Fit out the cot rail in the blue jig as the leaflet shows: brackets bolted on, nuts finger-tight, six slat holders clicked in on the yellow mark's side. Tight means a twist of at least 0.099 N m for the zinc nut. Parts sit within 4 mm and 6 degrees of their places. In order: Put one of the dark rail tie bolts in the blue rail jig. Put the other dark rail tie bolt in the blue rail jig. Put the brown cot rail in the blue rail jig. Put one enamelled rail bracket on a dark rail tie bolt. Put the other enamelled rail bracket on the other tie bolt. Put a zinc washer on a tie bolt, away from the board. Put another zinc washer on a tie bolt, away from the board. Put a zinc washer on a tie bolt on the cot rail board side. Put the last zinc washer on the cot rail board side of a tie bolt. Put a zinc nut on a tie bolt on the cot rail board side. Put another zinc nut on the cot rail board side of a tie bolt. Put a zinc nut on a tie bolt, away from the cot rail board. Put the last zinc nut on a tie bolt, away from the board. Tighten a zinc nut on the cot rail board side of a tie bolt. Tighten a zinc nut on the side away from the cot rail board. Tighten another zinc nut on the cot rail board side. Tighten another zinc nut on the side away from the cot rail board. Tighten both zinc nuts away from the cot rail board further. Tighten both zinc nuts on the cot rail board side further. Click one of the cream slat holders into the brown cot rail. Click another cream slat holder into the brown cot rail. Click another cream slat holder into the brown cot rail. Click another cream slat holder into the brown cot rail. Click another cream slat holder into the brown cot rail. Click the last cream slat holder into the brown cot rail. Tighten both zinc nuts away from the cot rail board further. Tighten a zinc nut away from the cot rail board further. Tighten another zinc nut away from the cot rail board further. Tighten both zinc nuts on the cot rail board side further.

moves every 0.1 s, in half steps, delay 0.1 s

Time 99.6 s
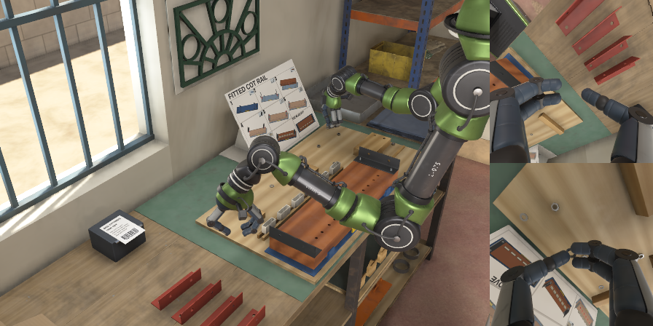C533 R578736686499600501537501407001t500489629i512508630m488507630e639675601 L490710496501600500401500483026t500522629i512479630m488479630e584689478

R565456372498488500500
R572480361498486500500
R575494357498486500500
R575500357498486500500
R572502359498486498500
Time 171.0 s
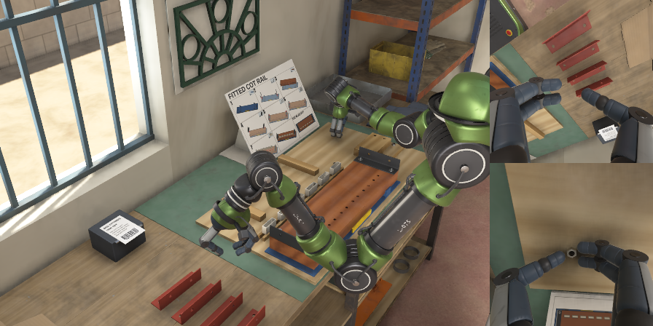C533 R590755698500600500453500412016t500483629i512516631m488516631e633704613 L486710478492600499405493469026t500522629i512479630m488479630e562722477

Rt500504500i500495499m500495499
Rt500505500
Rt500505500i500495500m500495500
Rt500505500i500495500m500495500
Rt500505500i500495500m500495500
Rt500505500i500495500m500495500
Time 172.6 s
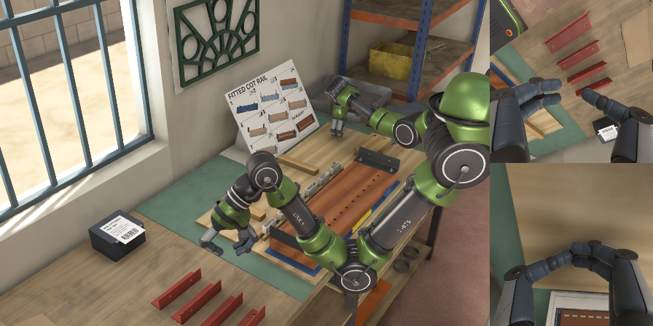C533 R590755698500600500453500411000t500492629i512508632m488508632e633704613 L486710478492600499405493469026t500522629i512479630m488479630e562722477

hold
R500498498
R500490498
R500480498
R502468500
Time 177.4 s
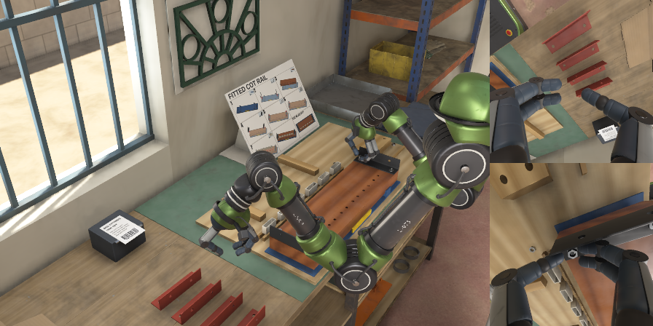C533 R596739628500600500560500420019t500481629i512517631m488517631e662731568 L486710477492600499405493469026t500522629i512479630m488479630e562722477

R502492500
R502476500
R502464500
R502456500
R502464500
R502478500
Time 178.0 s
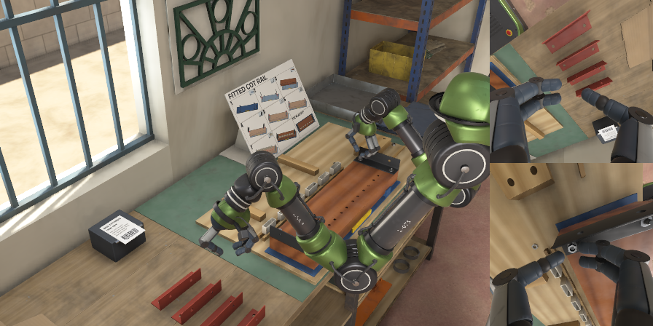C533 R596734628500600501560500420018t500482629i512517630m488517630e660731570 L486710478492600499405493469026t500522629i512479630m488479630e562722477

hold
hold
R502498498
hold
R502492500500502502500
R497464506498508504500t500502499i500498499m500498499
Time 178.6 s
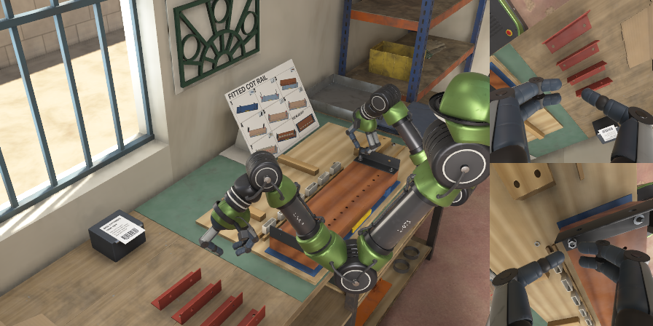C533 R596731628500600500560500420018t500482629i512517630m488517630e658730571 L486710478492600499405493469026t500522629i512479630m488479630e562722477

R493434511495516509500t500500501i500500501m500500501
R488422513495532511500t500503498i500498499m500498499
R488430513497550512500t500500501i500500501m500500501
R489456509501568512500
R491478507505580513500t500499501
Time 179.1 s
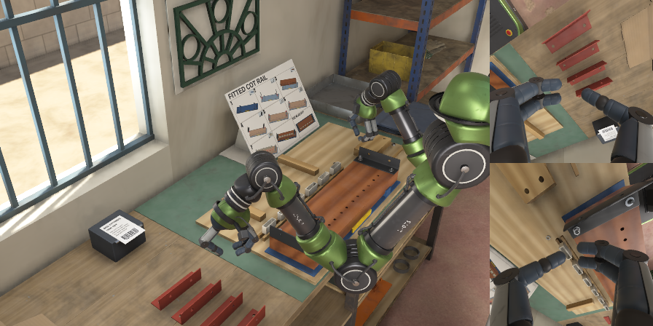C533 R594719630493600498541501409015t500484629i512516630m488516630e651728577 L486710478492600499405493469026t500522629i512479630m488479630e562722477

R491492505510586515500
R493498505518588520500
R493500505523586525500
R493502505529584529500
R491500507530580538500
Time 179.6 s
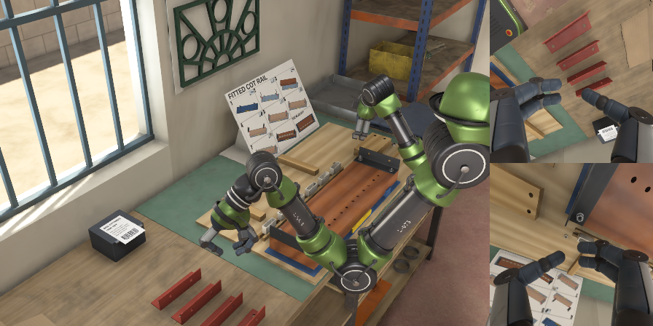C533 R591718632483597516479512403016t500483630i512516631m488516631e648727575 L486710478492600499405493469026t500522629i512479630m488479630e562722477

R491502507531576544500
R491500507528570554500
R491502507523564563500
R493502507514556572500
R495502507505550577500
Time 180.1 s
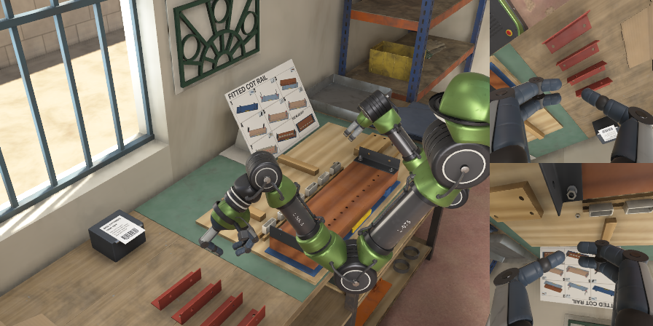C533 R588718634466581547428510431016t500483630i512516631m488516631e654730568 L486710477492600499405493469026t500522629i512479630m488479630e562722477

R499502506493544582500
R499502506483540583500
R501502506475538582500
R500502504467538581500
R502502504459538576500
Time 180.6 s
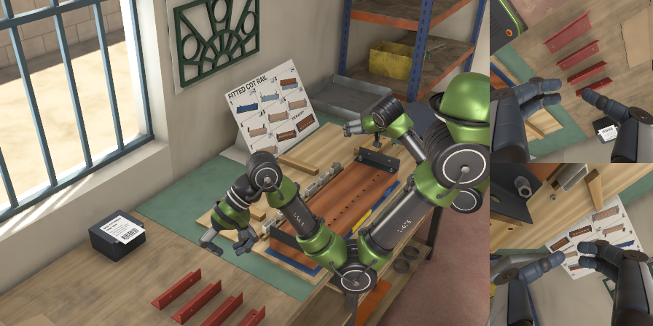C533 R587718635441558556419458458016t500483630i512516631m488516631e664732564 L486710477492600499405493469026t500522629i512479630m488479630e562722477

R500500504453538573500
R500500504448538569500
R500500502444538566500
R500500502440536564500
R500498502439536561500
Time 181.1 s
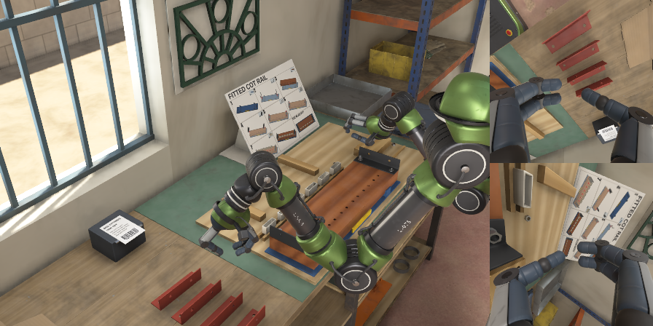C533 R586718636431545556447415502016t500483630i512516631m488516631e668732563 L486710478492600499405493469026t500522629i512479630m488479630e562722477

R500498504435536559500
R500498504433538555500
R500498504430538550500
R500498502428536546500
R498498504425536542500
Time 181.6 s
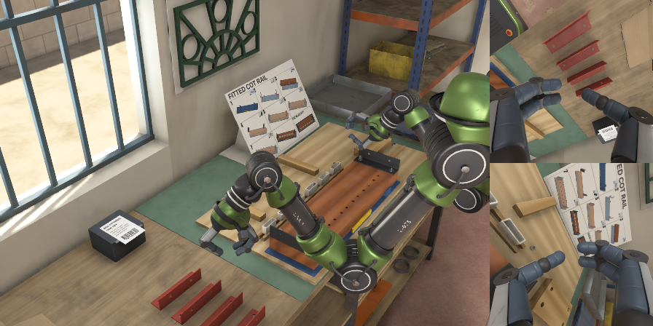C533 R585718637429543555491416554016t500483630i512516631m488516631e669732564 L486710478492600499405493469026t500522629i512479630m488479630e562722477

R498498504421536537500
R497498506418536531500
R497496506416534527500
R495496506415534519500
R495496507414536512500
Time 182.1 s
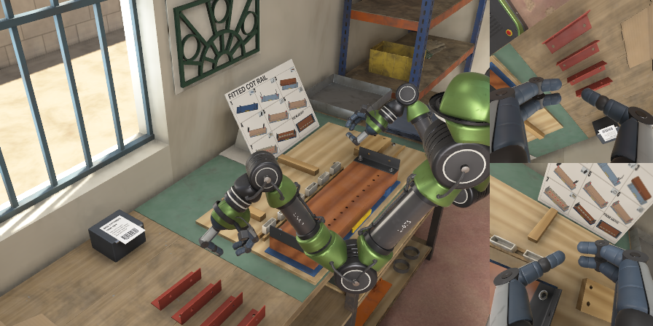C533 R584718638431556545527462589016t500483630i512516631m488516631e666731569 L486710478492600499405493469026t500522629i512479630m488479630e562722477

R493496509415538500500
R491494511417540491500
R489494511422542479500
R487494513429548470500
R485496512438552459500
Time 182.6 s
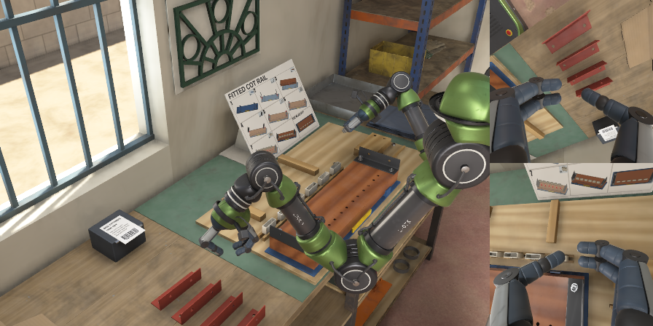C533 R582718640444580522554514583016t500483630i512516631m488516631e660728582 L486710478492600499405493469026t500522629i512479630m488479630e562722477

R483500510447554452500
R483524510459546449500
R483556510470534448500
R485598510481516456500
R487624511488500462500
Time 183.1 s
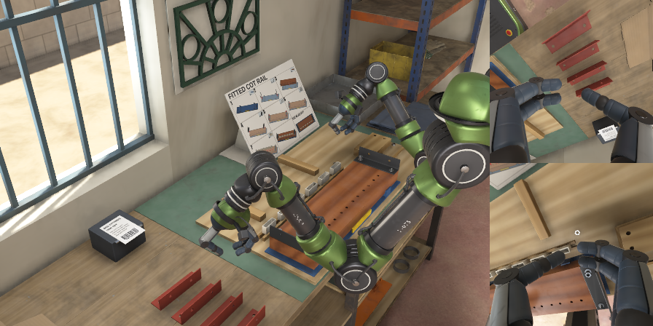C533 R579724642482598505582513555016t500483630i512516631m488516631e648722593 L486710478492600499405493469026t500522629i512479630m488479630e562722477

R489624509493490471500
R491602505496488479500
R496564504497492488500
hold
hold
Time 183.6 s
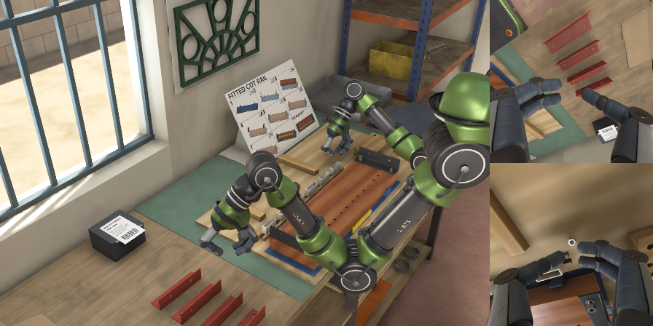C533 R577745643500600499581500559016t500483630i512516631m488516631e644721593 L486710478492600499405493469026t500522629i512479630m488479630e562722477

hold
hold
R502502498502508500500
R502508498502518500500
R502512498500530500500
R500516498500538502500
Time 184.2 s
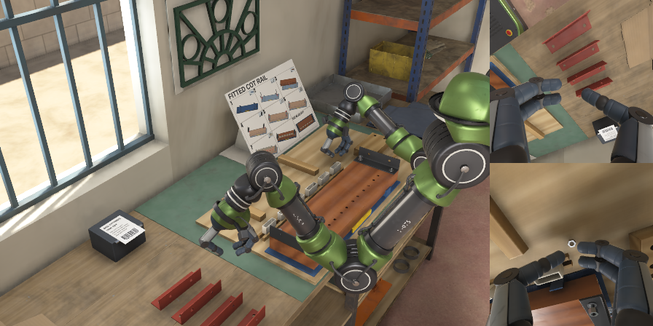C533 R577746643500600500583500556016t500483630i512516631m488516631e645721592 L486710478492600499405493469026t500522629i512479630m488479630e562722477

R500518498500542502500
R502520498502542500500
R502522498502534500500
R502526498502526500500
R502526500
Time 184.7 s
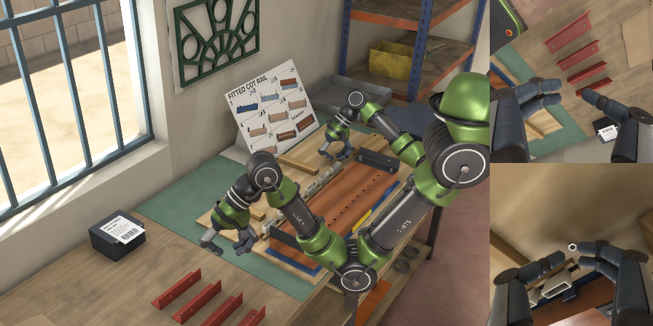C533 R577751643500600500595500530016t500483630i512516631m488516631e648724587 L486710478492600499405493469026t500522629i512479630m488479630e562722477

R502524500500508500500
R502514500
hold
hold
hold
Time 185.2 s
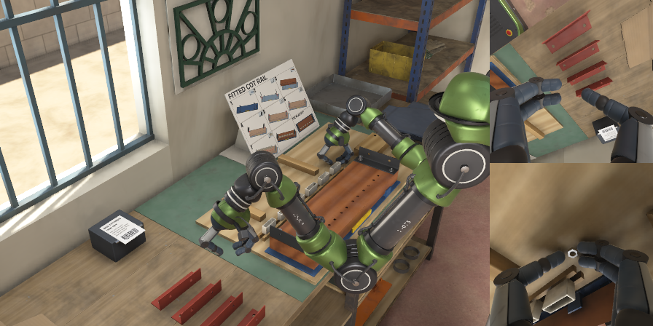C533 R577755643500600500597500524016t500483630i512516631m488516631e649725586 L486710478492600499405493469026t500522629i512479630m488479630e562722477

Rt500504500i500495500m500495500
Rt500505500
Rt500505500i500494500m500494500
Rt500505500i500494500m500494500
Rt500505500i500494500m500494500
Rt500505500i500494499m500494499
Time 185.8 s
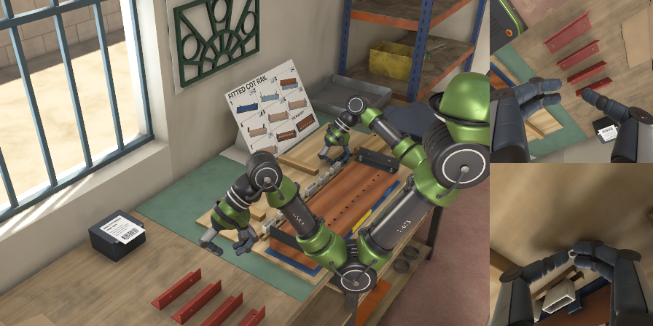C533 R577755643500600500597500524003t500489630i512510631m488510631e649725586 L486710478492600499405493469026t500522629i512479630m488479630e562722477

Rt500505500m500495499
Rt500502498i500498498m500497498
Rt500502497i500497497m500497497
Rt500505497i500495497m500495497
Rm500495497
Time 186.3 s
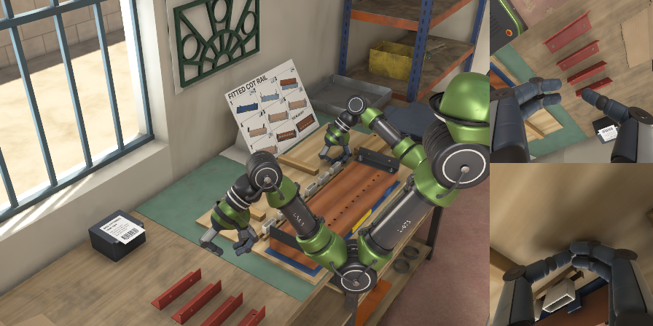C533 R577755643500600500597500524000t500491629i512507631m488507631e649725586 L486710478492600499405493469026t500522629i512479630m488479630e562722477

Rt500506497i500494497m500494497
hold
Rt500507496i500493497
hold
Rt500508495i500493496m500493496
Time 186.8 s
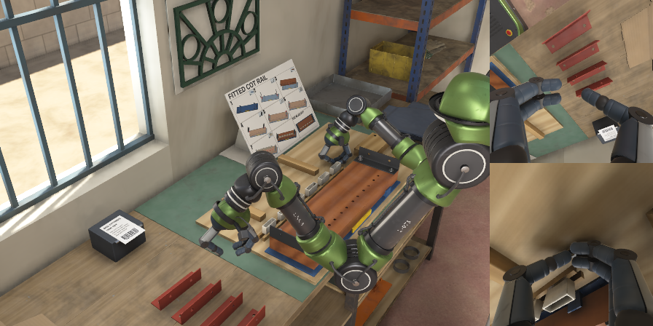C533 R577755643500600500597500524000t500492629i512507631m488507631e649725586 L486710478492600499405493469026t500522629i512479630m488479630e562722477

hold
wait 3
R502492500
R502482498
R502468500
R500456498
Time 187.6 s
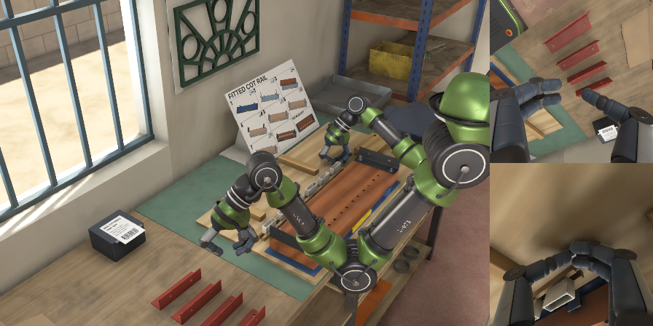C533 R577754643500600500597500524000t500492629i512507631m488507631e649725586 L486710478492600499405493469026t500522629i512479630m488479630e562722477

R501436492
R498412484
R495386471500494502500
R490374461501486506500
R490398447506468515500
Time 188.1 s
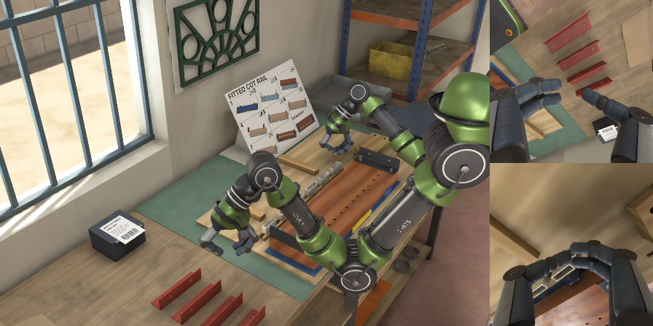C533 R577739641499600501597500524000t500492629i512507631m488507631e646723588 L486710478492600499405493469026t500522629i512479630m488479630e562722477

R489436436510450521500
R488472426513434530500
R485490418516426536500
R482498413519422542500
R480500409523422545500
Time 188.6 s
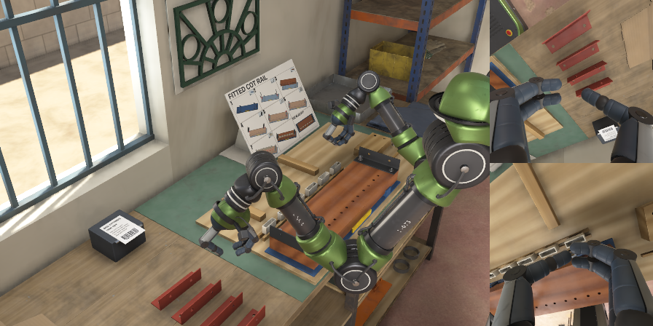C533 R573725628482598505581512557000t500492629i512507631m488507631e647724586 L486710478492600499405493469026t500522629i512479630m488479630e562722477

R481502405527424545500
R481502405533428546500
R483502405539432545500
R482502411547436544500
R483502418556440539500
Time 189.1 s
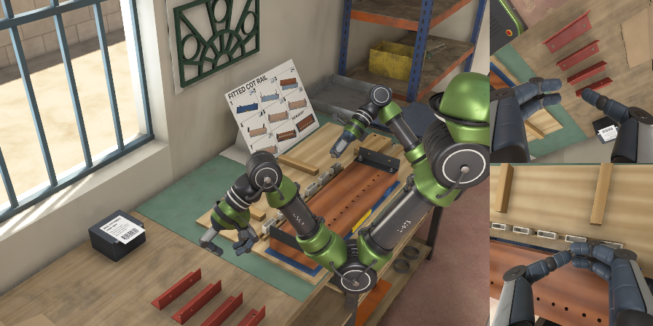C533 R568726608448585506534514593000t500492629i512507631m488507631e656730574 L486710478492600499405493469026t500522629i512479630m488479630e562722477

R486502428564444535500
R489502436569448530500
R490502445574450524500
R491500453576450519500
R493500459579452513500
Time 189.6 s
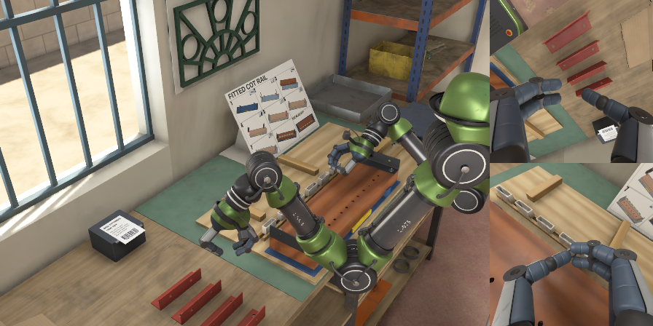C533 R564726593425564515495472596000t500492629i512507631m488507631e667732563 L486710477492600499405493469026t500522629i512479630m488479630e562722477

R494500463580452507500
R496500465580454503500
R496500467579454499500
R495500469579454497500
R495500471579452493500
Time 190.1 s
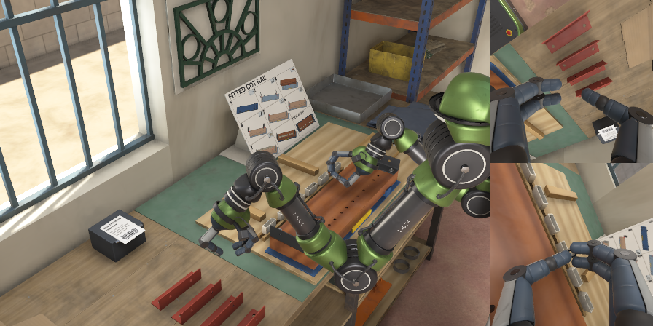C533 R562726585415549519470424558000t500492629i512507631m488507631e672732559 L486710477492600499405493469026t500522629i512479630m488479630e562722477

R495500473580452489500
R495500473578454485500
R495498473578454483500
R495498473577454479500
R495498473577454477500
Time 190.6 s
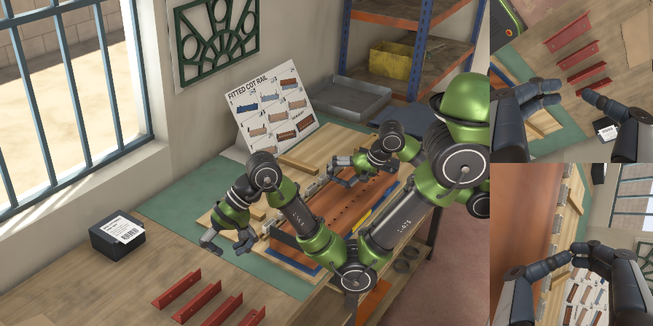C533 R561726579412545516454412494000t500492629i512507631m488507631e673732559 L486710477492600499405493469026t500522629i512479630m488479630e562722477

R493498471576454472500
R493498469574454470500
R492496465572454466500
R492496463569454461500
R489496458565454457500
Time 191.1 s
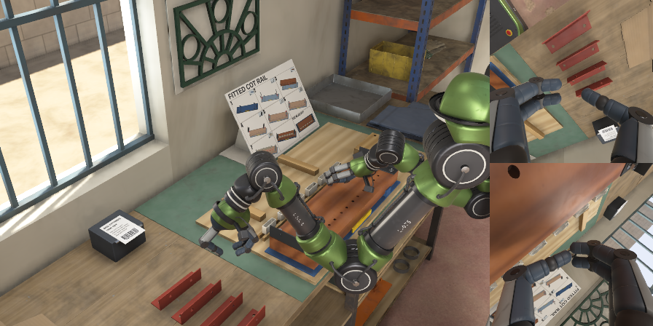C533 R559726573417554513452442434000t500492629i512507631m488507631e669732558 L486710477492600499405493469026t500522629i512479630m488479630e562722477

R487496454564452453500
R484496446558450448500
R483496438552448446500
R480496427543444442500
R477496421537440440500
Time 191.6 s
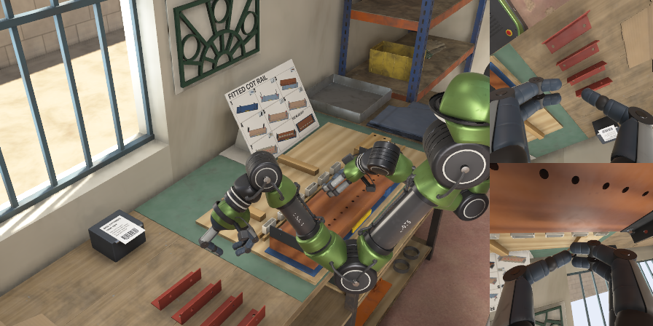C533 R556726562434574515471494404000t500492629i512507631m488507631e657731554 L486710477492600499405493469026t500522629i512479630m488479630e562722477

R473496414527436441500
R474496410519432442500
R474496410512430443500
R474496410506426444500
R474496412502424446500
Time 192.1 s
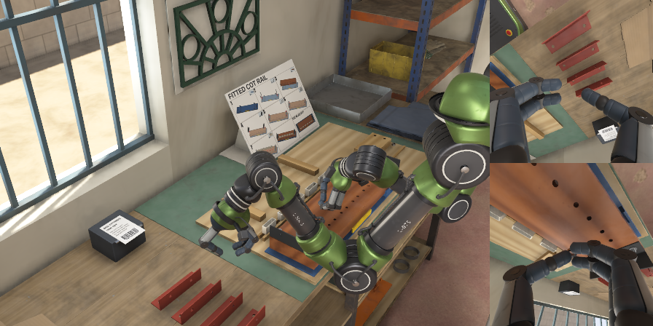C533 R551726544466593509521517404000t500492629i512507631m488507631e641726546 L486710477492600499405493469026t500522629i512479630m488479630e562722477

R475496415500422450500
R477496421500420462500
R480498425501418474500
R483504434500422486500
R485512440499432494500
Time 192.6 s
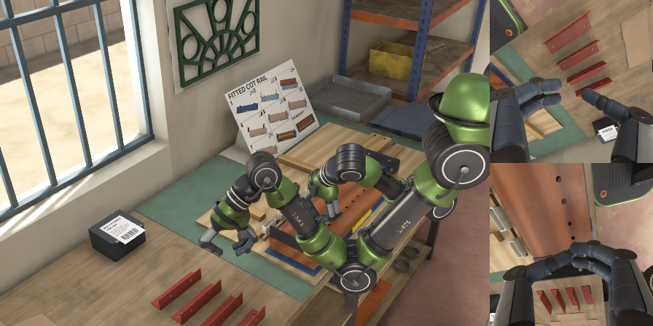C533 R546726526497600501573503432000t500492629i512507631m488507631e628718540 L485710477492600499405493469026t500522629i512479630m488479630e562722477

R486532444498452498500
R488548448498472502500
R494544465
R498524482500496502500
hold
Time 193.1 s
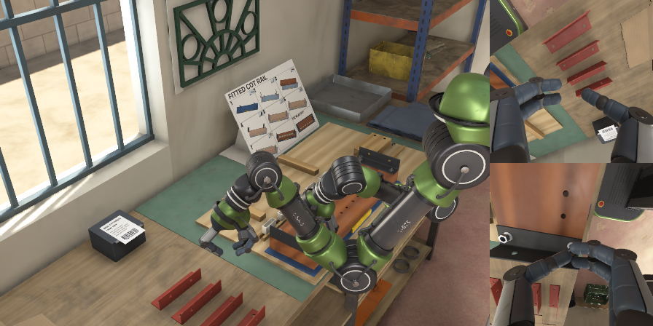C533 R543733514500600501592500460000t500492629i512507631m488507631e628718538 L486710477492600499405493469026t500522629i512479630m488479630e562722477

hold
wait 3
R504498502
hold
hold
hold
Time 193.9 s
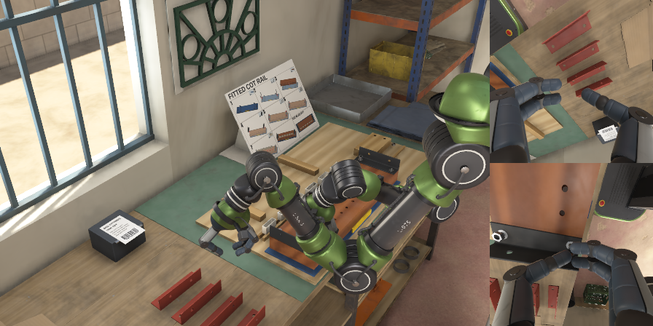C533 R543733514500600501592501461000t500492629i512507631m488507631e629718538 L486710477492600499405493469026t500522629i512479630m488479630e562722477

R500508498
R496518496
R496522496
R498520498
R502516498
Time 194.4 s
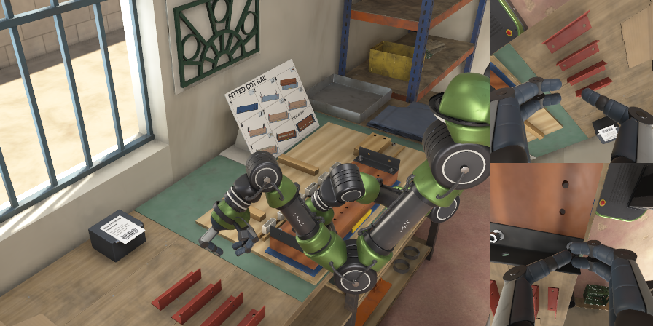C533 R542736513500600501592501461000t500492629i512507631m488507631e629719538 L486710477492600499405493469026t500522629i512479630m488479630e562722477

R502514500
hold
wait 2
Ri500492496m500492496
Rt500504497i500496497m500496497
R504504500t500496499i500504498m500504498
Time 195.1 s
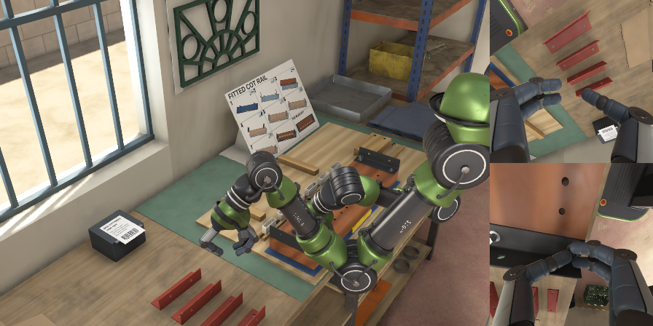C533 R542738513499600501592501461000t500492629i512507631m488507631e630719538 L486710477492600499405493469026t500522629i512479630m488479630e562722477

Rt500491500i500509499m500509499
Rt500490501i500511500m500510500
Rt500490502i500508501
hold
R502498500i500501500
